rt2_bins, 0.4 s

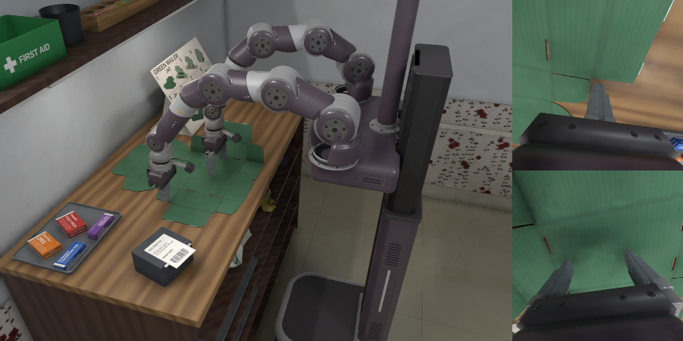R 490 -35 28, -1 -1 -100, 1 100 -1, 94. L 582 200 33, 7 0 -100, 1 100 0, 0. Base. Camera -23 1165 908, 24 -78 -57, -96 -29 -1

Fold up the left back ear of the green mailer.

0 128 128 128 128 128 128 0 130 128 127 128 125 128 255 128 128 128
